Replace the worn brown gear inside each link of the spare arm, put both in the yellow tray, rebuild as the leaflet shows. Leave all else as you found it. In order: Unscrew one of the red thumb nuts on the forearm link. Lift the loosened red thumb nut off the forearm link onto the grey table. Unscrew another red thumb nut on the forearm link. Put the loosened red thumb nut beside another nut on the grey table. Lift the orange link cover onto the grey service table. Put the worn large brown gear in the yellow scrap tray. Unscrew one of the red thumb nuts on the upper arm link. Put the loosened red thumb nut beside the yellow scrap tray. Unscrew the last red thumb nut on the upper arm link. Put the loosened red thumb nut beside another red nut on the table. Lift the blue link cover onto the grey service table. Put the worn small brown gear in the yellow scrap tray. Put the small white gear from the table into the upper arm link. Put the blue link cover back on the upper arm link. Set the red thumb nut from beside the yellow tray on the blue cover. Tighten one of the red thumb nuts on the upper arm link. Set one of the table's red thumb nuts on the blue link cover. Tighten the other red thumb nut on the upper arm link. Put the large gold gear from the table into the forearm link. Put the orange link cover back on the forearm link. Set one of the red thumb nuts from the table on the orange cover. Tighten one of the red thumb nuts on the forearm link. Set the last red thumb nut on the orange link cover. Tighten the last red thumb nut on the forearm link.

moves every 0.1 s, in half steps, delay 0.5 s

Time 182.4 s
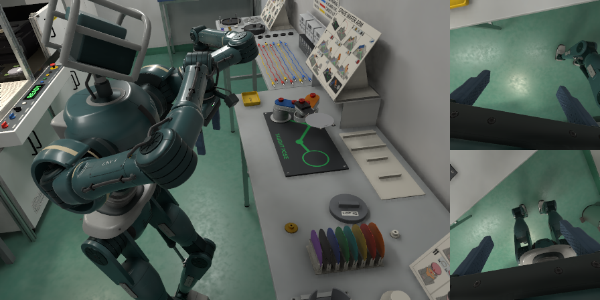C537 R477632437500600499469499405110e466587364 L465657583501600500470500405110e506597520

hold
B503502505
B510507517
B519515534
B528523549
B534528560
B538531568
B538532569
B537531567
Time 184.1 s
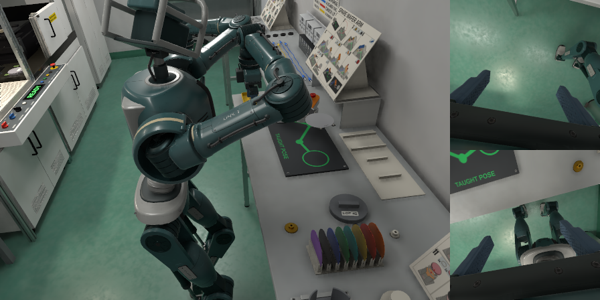C537 R510632484500600499507499400110e525587409 L444658615501600500507500400110e506597570

hold
hold
hold
hold
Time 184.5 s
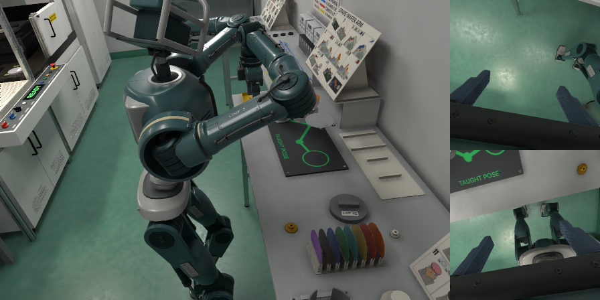C537 R510631485500600499508499400110e529587414 L443657615501600500509500400110e505597574

L496496499499502501500
L489486494496508507500
L479472487490514513500
L470456479486520520500
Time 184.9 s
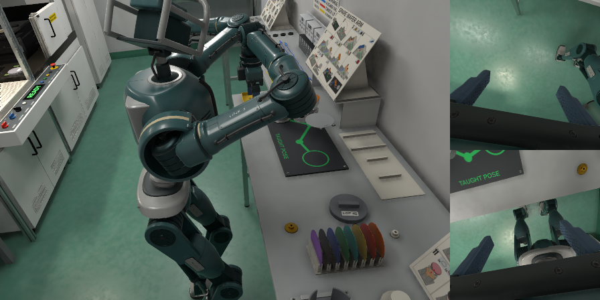C537 R510632485500600499508499400110e529587414 L443657615501600500509500400110e505597574

L463440472482524524500
L457422464475528528500
L454404455471528533500e507512496
L457386447465526536500e510518496
L466368438459522538500e510520496
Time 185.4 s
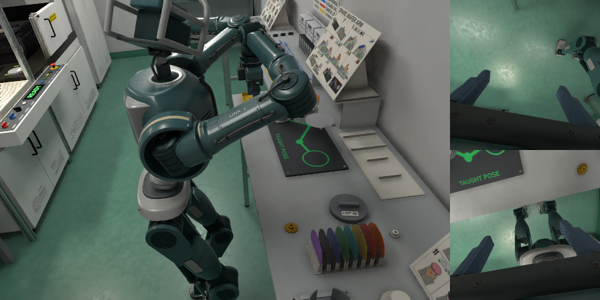C537 R510632485500600499508499400110e529587414 L440654614496600497503497400110e505598574

L478354428455516540500e511520494
L495346419454510539500e511516491
L516338409452502537500e511518491
L539342404455492534500e510520493
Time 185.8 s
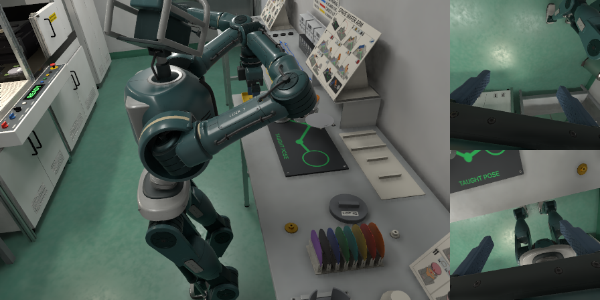C537 R510632485500600499508499400110e529587414 L433641608477596485488482402110e506599573

L562350401458484531500e510520493
L581364400462478527500e510520493
L597384405469474523500e508520494
L601408412478472520500e507520496
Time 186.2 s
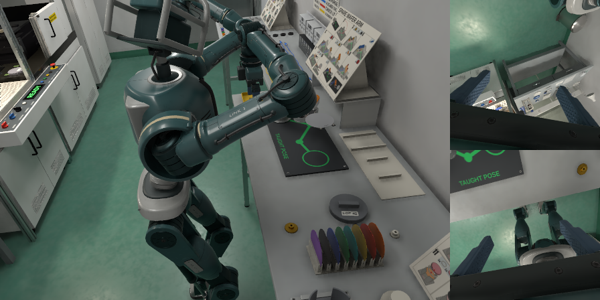C537 R510631485500600499508499400110e529587414 L426612594449578465484451414110e509602571

L603428419485472516500e507514493
L596448431489474511500e504510496
L583464444493476507500e504514496
L566478459494480506500e503510497
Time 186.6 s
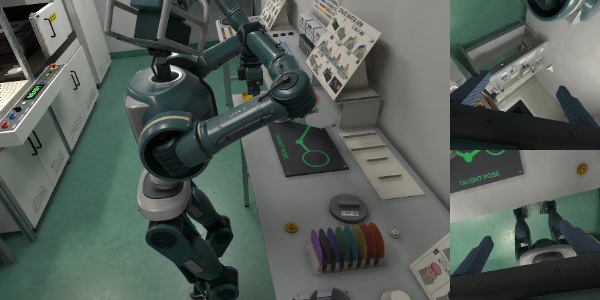C537 R510632485500600499508499400110e529587414 L436580573437550441503425434110e511606569

L545488474497486503500e501506499
L524494487e500504500
hold
hold
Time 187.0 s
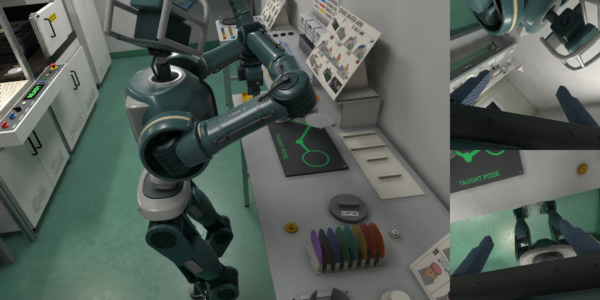C537 R510632485500600499508499400110e529587414 L460560553446531422526418449110e513609567

L500500500
hold
hold
L503496497499498501500
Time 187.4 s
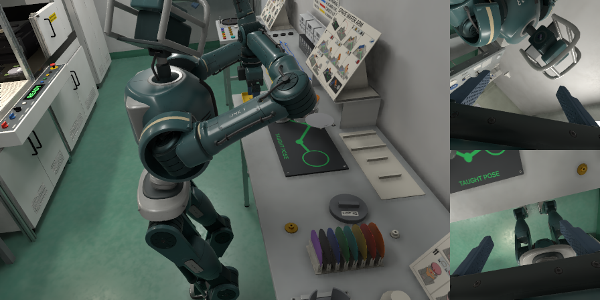C537 R510632485500600499508499400110e529587414 L470557547453529416533418453110e513610567

L511492491e497502506
L523486483499496501500e497504506
L534482474497496503500e497502506
L546478467496494501500e496502507
L559476460496490501500e494504509
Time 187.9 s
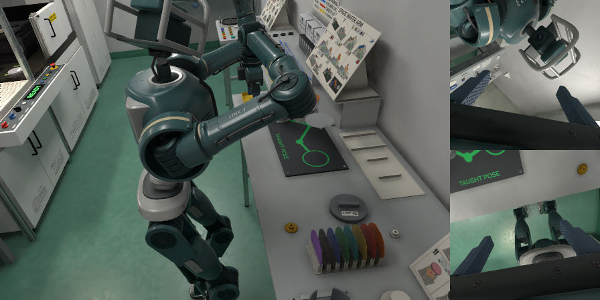C537 R510632485500600499508499400110e529587414 L470557546453529416533418453110e513611567

L575478453496486501500e493506510
L589486447496484501500e490506516
L606494444497480500500e489508517
L623508444500476497500e489506517
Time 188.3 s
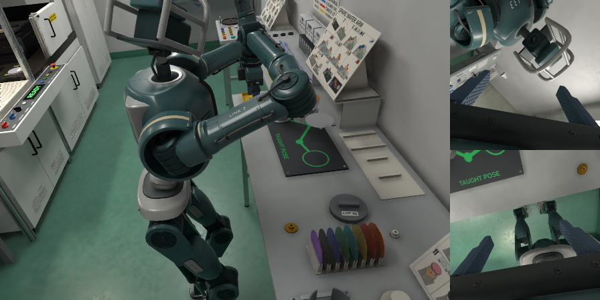C537 R510632485500600499508499400110e529587414 L473555544455527415535418455110e512611568

L637526444503474494500e492510511
L650546448508470491500e490512513
L657568458513470490500e487506518
L655590468520470486500e486506520
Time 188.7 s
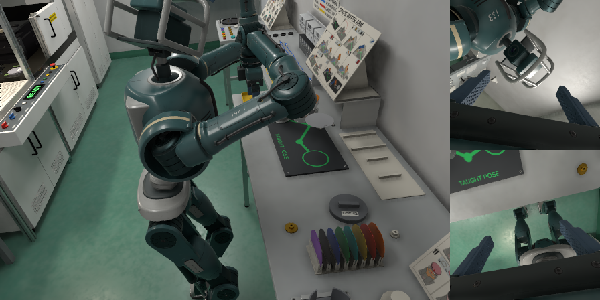C537 R510632485500600499508499400110e529587414 L490550533462524411540417461110e511612570

L648612478528474483500e489506514
L636624488537478483500e490502510
L619632499544484481500e494496506
L603638515548490483500e494494506
